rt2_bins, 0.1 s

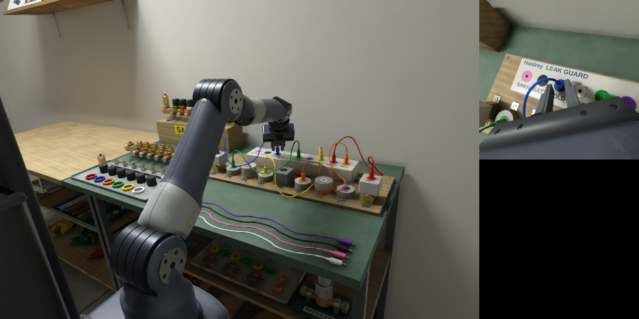R 774 82 954, 52 31 -79, 50 -87 0, 24. Base. Camera -235 -432 1362, 77 53 -37, 54 -84 -8

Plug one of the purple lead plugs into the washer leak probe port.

0 123 125 142 125 134 130 200 128 128 128
